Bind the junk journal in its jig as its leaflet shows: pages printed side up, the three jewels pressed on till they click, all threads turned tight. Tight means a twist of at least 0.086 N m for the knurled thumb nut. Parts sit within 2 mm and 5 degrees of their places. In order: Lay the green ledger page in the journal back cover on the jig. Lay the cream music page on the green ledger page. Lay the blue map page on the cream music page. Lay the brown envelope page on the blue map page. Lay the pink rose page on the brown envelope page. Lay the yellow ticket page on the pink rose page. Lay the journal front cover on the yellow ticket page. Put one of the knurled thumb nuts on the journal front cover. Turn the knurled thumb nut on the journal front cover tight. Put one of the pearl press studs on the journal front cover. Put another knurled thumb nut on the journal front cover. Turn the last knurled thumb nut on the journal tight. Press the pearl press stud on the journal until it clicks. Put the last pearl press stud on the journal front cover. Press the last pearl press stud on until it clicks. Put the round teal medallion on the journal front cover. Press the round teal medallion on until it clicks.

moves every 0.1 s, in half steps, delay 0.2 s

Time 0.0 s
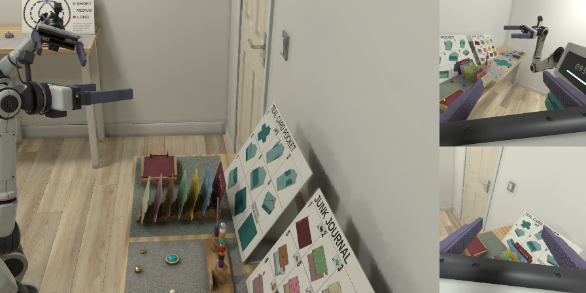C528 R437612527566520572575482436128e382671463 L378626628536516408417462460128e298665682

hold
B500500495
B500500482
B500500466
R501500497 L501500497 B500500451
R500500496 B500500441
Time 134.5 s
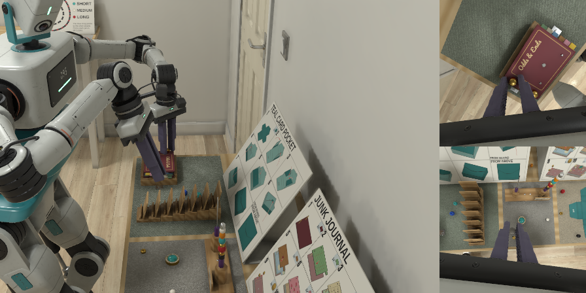C528 R466659507535594497492500400014e406622449 L460701614500600500447500415023e433637684

L500500500500392500500
L500500500500392500500
L500500500500392500500
L500500500500392500500
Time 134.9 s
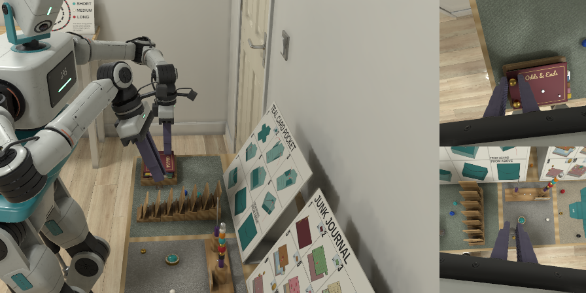C528 R466659507535594497492500400014e406622449 L460701614500600500528500404023e433638684

L500500500500392500500
L500500500500392500500
L500500500500392500500e501504497
L500500500500400500500
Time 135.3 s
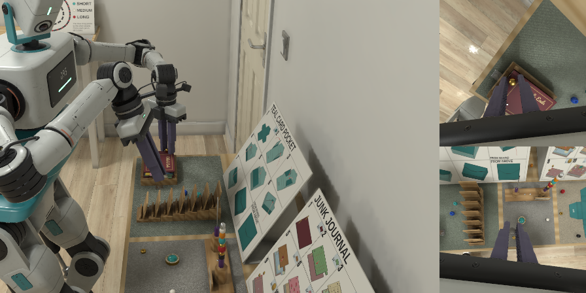C528 R466659507535594497492500400014e406622449 L460701614500600500590500456023e432641684

L500500500500438500500
L500500500500478500500
hold
L500500500501502502477
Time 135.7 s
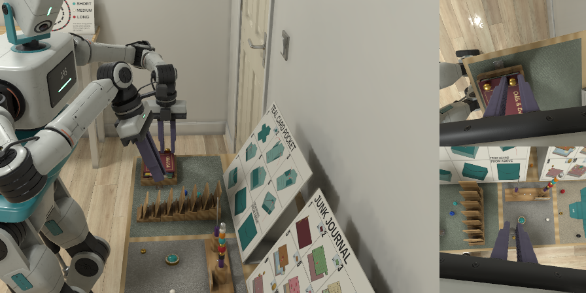C528 R466659507535594497492500400014e406622449 L460701614501600500600499503023e432641684

hold
L498500501500500500500
hold
hold
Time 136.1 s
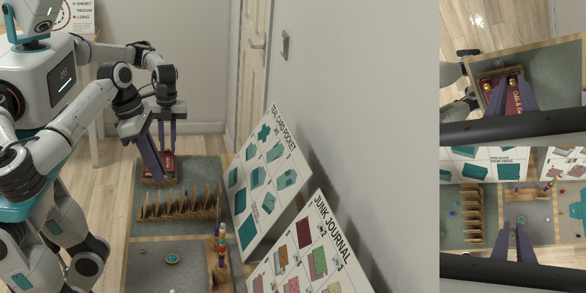C528 R466659507535594497492500400014e406622449 L460701614500600500600500503015e433641683

hold
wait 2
L500500500500546500500
L500500500500592500500
L500500500500608500500
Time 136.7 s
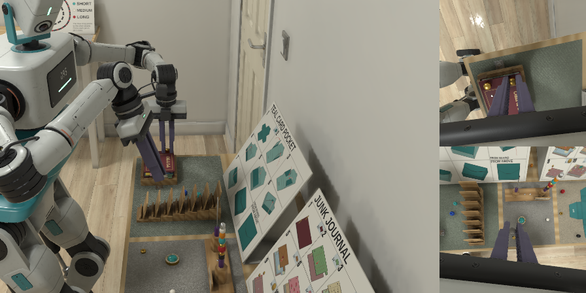C528 R466659507535594497492500400014e406622449 L460701614500600500600500498014e433641684

L500500500500608500500
L500500500500608500500
L500500500500608500500e503484501
L502500499500608500500
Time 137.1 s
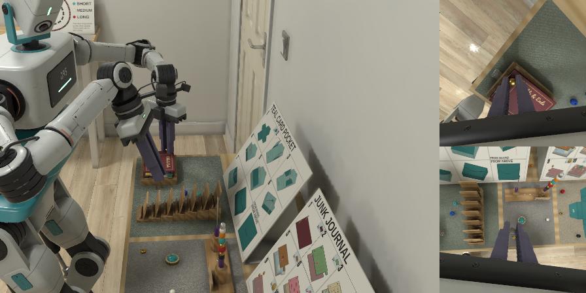C528 R466659507535594497492500400014e406622449 L460701614500600500559500419014e433640684

L500500500500608500500
L500500500500608500500
L500500500500610500500
L500500500500610500500
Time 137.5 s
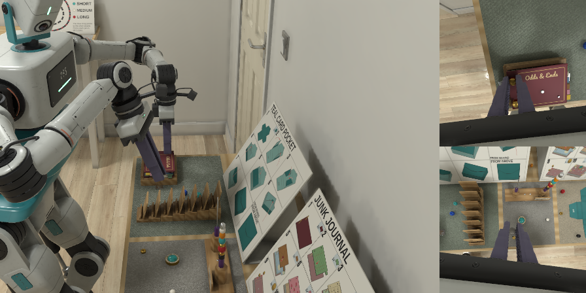C528 R466659507535594497492500400014e406622449 L460701614500600500490500401014e433637684

L500500500500608500500
L500500500500608500500
L500500500500608500500
L500500500500608500500e504486498
